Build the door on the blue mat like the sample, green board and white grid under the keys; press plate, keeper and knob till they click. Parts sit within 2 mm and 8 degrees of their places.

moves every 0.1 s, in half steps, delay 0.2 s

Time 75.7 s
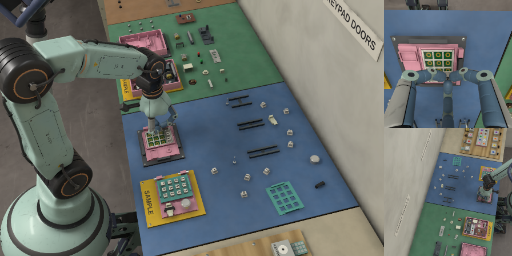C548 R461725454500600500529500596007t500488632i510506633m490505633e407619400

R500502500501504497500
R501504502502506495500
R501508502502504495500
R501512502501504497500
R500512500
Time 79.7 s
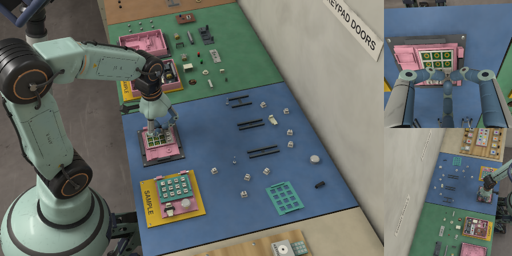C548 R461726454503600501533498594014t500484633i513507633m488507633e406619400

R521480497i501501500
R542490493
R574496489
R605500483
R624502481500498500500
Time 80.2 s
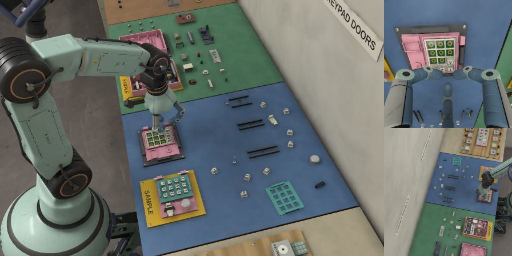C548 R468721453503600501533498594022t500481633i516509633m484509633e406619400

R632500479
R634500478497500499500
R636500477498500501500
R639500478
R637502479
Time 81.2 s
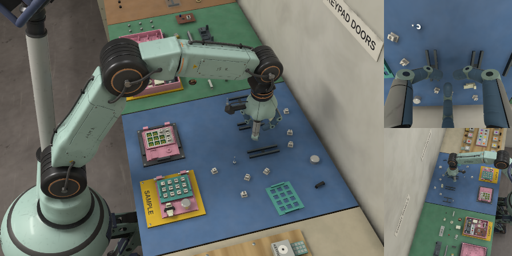C548 R539720440500600500532500595022t500481633i516509633m484509633e453637421

R578510488500500500500
R543518494
R518528499499500498500
R504528500
R500524500
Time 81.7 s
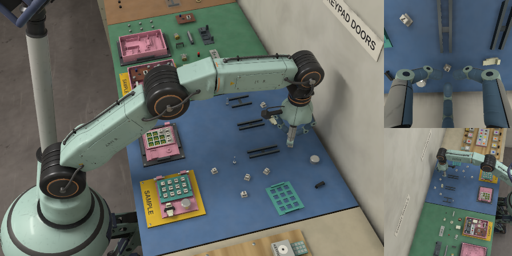C548 R559724437499600500532500595022t500481633i516509633m484509633e474658422

hold
hold
R501500502
hold
R500502500
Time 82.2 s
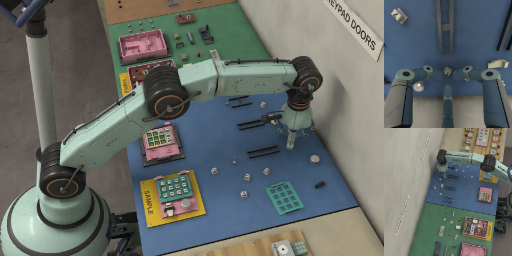C548 R560727437500600500532500595022t500481633i516509633m484509633e474659422

R500510500
R500516500500498500500
R500518500
R500514500
R500508500
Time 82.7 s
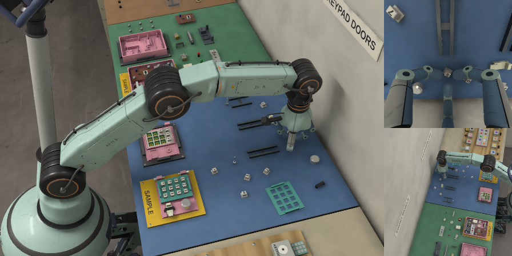C548 R560730437500600500531500595022t500481633i516509633m484509633e474659422

hold
hold
R500500500t500505500i496498500m504498500
hold
Rt500505500i496498500m504498500
Rt500504500i496497500m505498500
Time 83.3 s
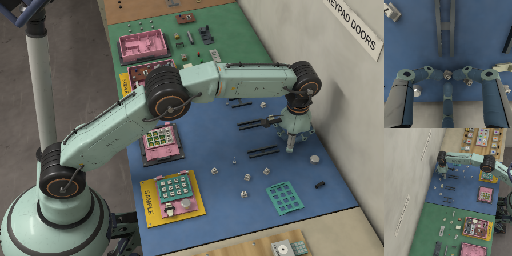C548 R560731437500600500531500595018t500483633i515509633m485508633e475659422

Rt500504500i496497500m504498500
Rt500504500i496497500m504497500
Rt500504500i495498500m504497500
R500502500t500501499i497499498m503498498
Rt500503497i494497495m506497495
Rt500505495i492496492m509496492
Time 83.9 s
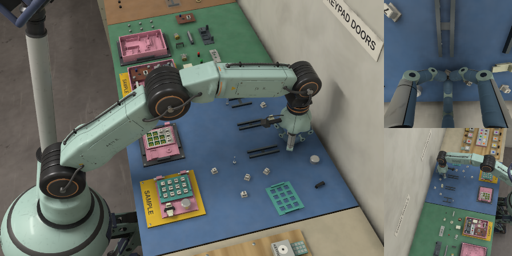C548 R560731437500600500531500595007t500489634i510506634m490506634e475659422

R500500500i492496493m508496493
R500490500
R500478500
R500466500
R494460501
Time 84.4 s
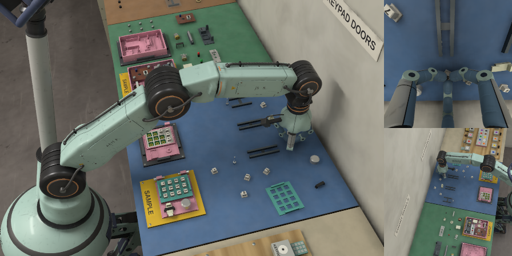C548 R560730437500600500531500595007t500489633i510506633m490505633e474659422

R474462503500496500500
R451468507500492500500
R421480510500488500500
R397494512500484500500
R379498513500480500500
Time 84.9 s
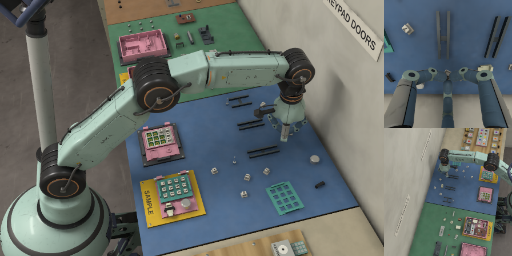C548 R552721438500600500527500596007t500489633i510506633m490505633e469652422

R371500515499480503500
R369500516499480503500
R371500515501480502500
R371500515501480502500m509497494
R369502516499480503500
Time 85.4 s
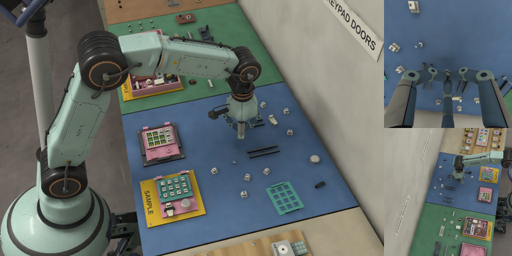C548 R519721442501600500509500600007t500489633i510506633m490505633e443630419

R371500515499480503500
R373500514499480503500
R373500514499480503500
R376500516499480503500
R395500513499484503500
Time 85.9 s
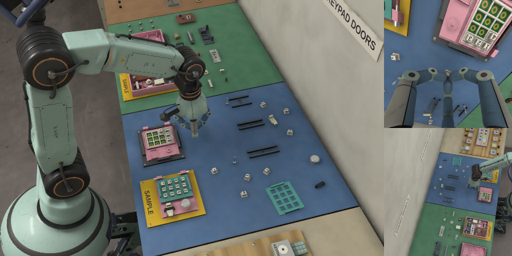C548 R484721446501600500490500599007t500489632i510506633m490506633e417620411

R421502510502488503500
R453508506502492503500
R480514505499496503500
R493518504
R498516501
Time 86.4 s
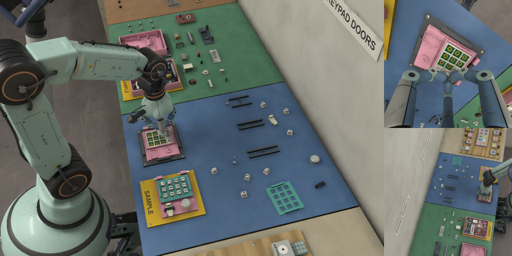C548 R463722449501600500478500598007t500489632i510506633m490506633e403619399

R500510500
hold
hold
hold
R501508497501500497500
R501516497503500496500
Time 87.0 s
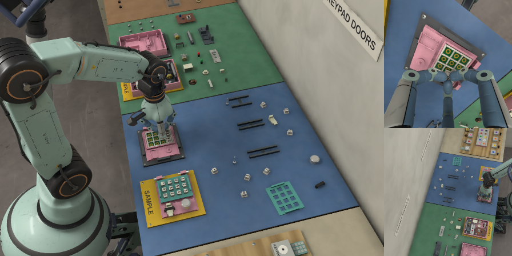C548 R462725449500600500478500598007t500489632i510506633m490506633e405619400

R500514500
R500510500
R500508500
hold
Rt500504497i492495494m510498493
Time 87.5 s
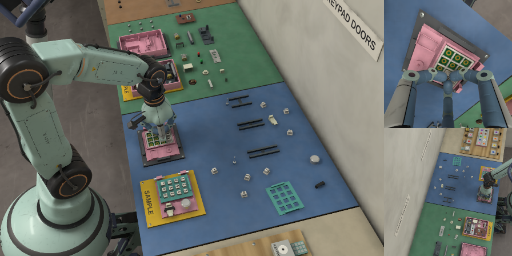C548 R462728449501600501478500597007t500489632i510506633m490506633e405619401

hold
hold
hold
Rm507495495
hold
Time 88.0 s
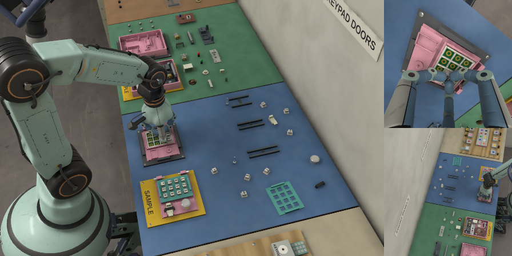C548 R462728449502600501478500597008t500488633i511505633m492508633e405619401

Rt500503498i496498497m503497497
R500498500t500501500i500500501m501500500
R500496500t500498500i502501500m498501500
R500496500t500495500i504502500m496503500
R500492500t500493500i506504500m493503500
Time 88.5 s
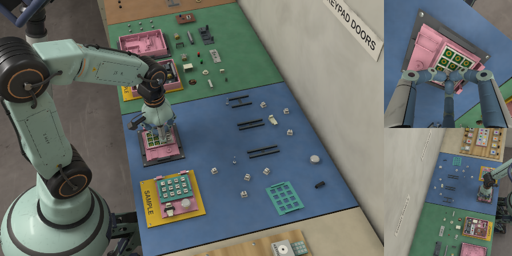C548 R462728449501600501478500597008t500488633i511505633m492508633e405619401

R500484500i505503500m494502500
R500476500m496500500
R500472500
R509476495500504500500
R522484486500506500500m499500500
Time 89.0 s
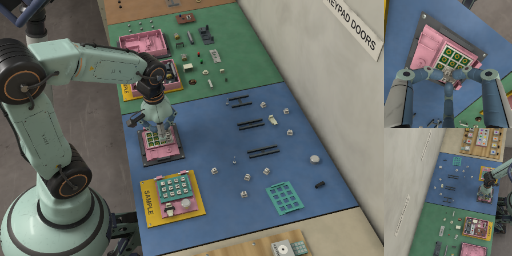C548 R462724449502600501478500598021t500481633i516509633m485510632e403619399

R543494474500512500500
R568500458500518500500
R587500447500524500500
R597500439500528500500
R600500437498528501500
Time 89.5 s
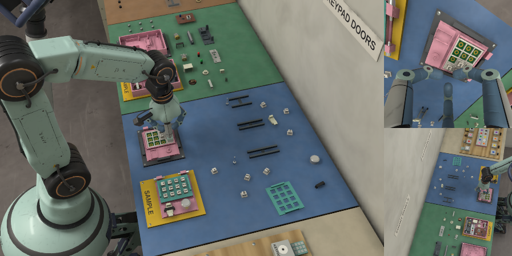C548 R471721443501600501487499599022t500481633i517509633m484510633e403618403

R602500436497528499500
R602502436497528499500
R601502435497528499500
R600500437499528498500
R598500438499528498500
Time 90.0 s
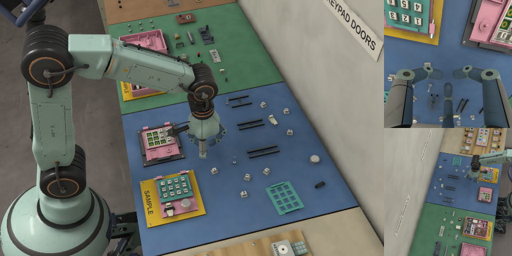C548 R498721426500600501513499599022t500481633i517509633m484510633e420621413

R586502445498524501500
R566506458498518501500
R543514474499512498500
R521524488
R507528496499502498500
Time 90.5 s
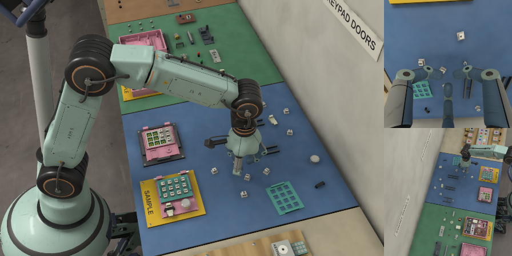C548 R521721411499600500535500594022t500481633i517509633m484510633e440628412

R502526499
R500518500
hold
R498502501
hold
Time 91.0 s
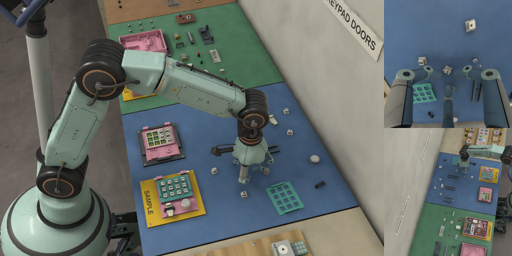C548 R524727409500600500538500593022t500481633i517509633m484510633e444630412

hold
R500510500500502500500
R500518500
R500518500
R500512500
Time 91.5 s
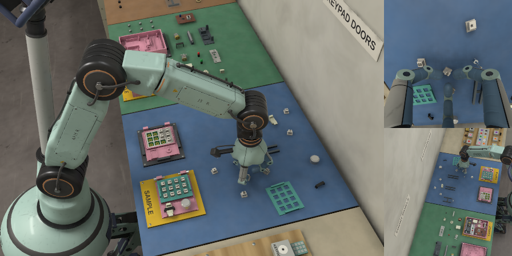C548 R524729409500600500538500592022t500481633i517509633m484510633e444630412

R500508500
hold
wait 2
Rt500505500i495498500m504497500
hold
Rt500505500i495498500m504497500
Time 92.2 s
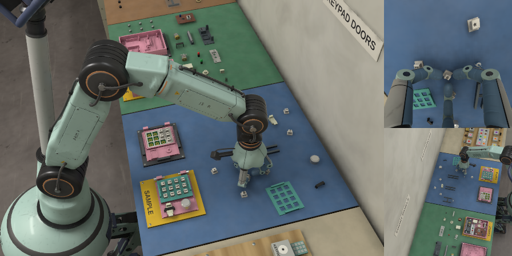C548 R524731409500600500538500592022t500481633i517509633m484510633e446631412

Rt500504500i495497499m504497500
R500502500t500504500i495497499m504498500
Rt500505500i495497500m505498500
Rt500502500i498499500m502499500
Rt500502498i497498497m503498497
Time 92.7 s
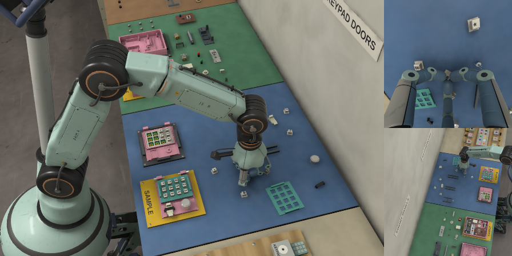C548 R524732409500600500538500592008t500488633i510505633m489506633e446631412

R500502500t500503496i494497494m506496494
Rt500505495i492495493m508495493
R500496500i492496494m508496494
R500486500
R498472501
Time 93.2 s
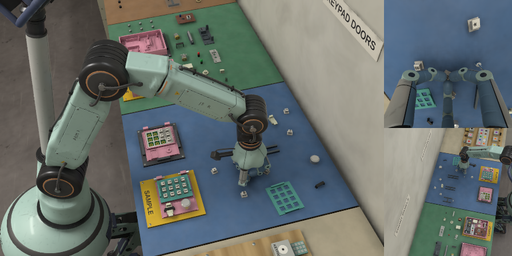C548 R524732409500600500538500592007t500488633i510505633m489506633e446631412

R498462501500502500500
R491460505500512500500
R479464512500526500500
R460474522500546500500
R441488533501568502500
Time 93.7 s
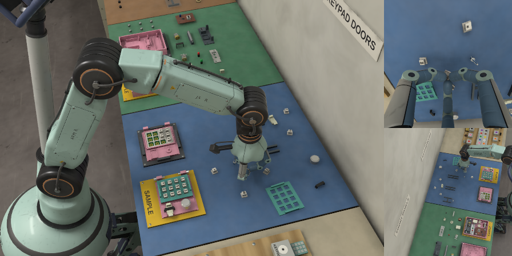C548 R523724409500600500542500591007t500488632i510505633m489506633e442629412

R428498540501584502500
R423500543501592502500
R420500545501596502500
R421500544501596502500
R420500545502596503500
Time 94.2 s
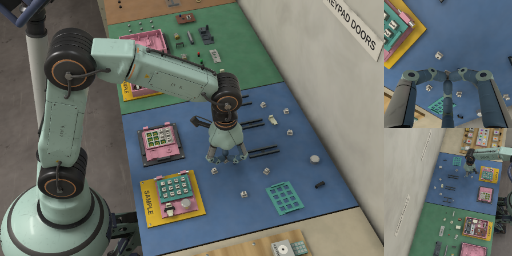C548 R507721419500600499589500546007t500488632i510505633m489506633e427623413

R420500545502596503500
R420500545501596502500
R420500545501596502500
R421500544501596502500
R424500545503594501500
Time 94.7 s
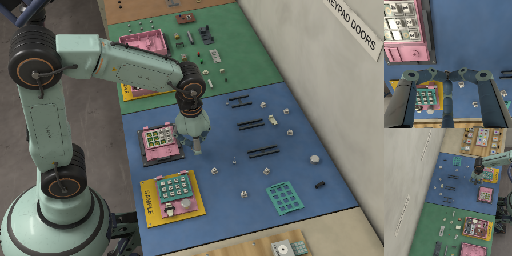C548 R485721431500600499591500460007t500488632i510505633m489506633e410619410

R430500539503586501500
R441500533502572503500
R460504522502550503500
R479510512501526502500
R492516507501512502500
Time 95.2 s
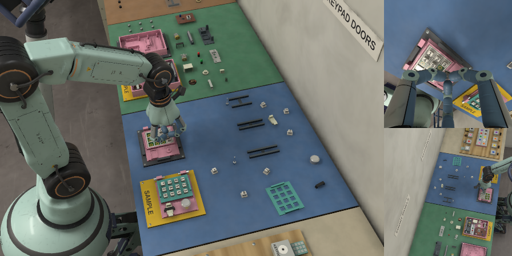C548 R466721442501600500534500406007t500488632i510505633m489506633e400619401

R499520503
R500516500
hold
Rt500505497i492496493
hold
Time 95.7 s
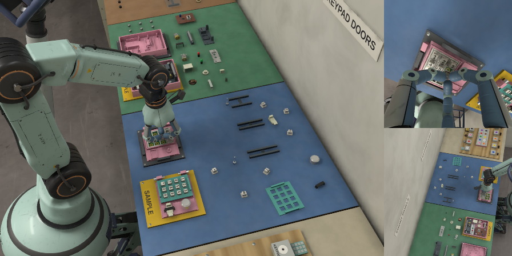C548 R463725444500600500522500402007t500488632i510505633m489506633e401619400

hold
R502508499497500499500
R504516500496500500500
R503516501
R500512500498498501500
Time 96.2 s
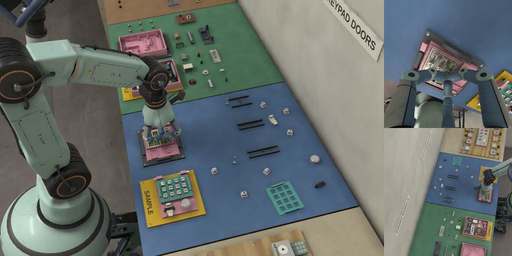C548 R463725444500600500522500402007t500488633i510505633m489506633e402619401

R500506500
R500504500500500500500
hold
hold
R502500499t500504498i494497496m506497496
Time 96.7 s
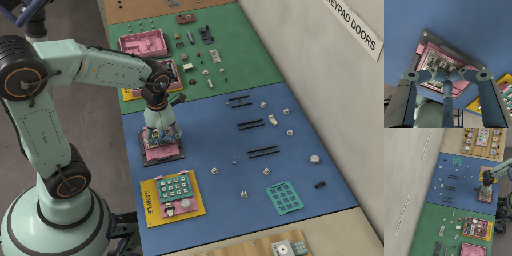C548 R464728444499600498522498403007t500488632i510505632m489506633e404619402

Rt500501500i498499499m502499499
R500496500t500499500i501501500m499501500
R500494500t500497500i503502500m497502500
R500484500t500494500i505503500m495503500
R500476500t500490500i509505500m491505500
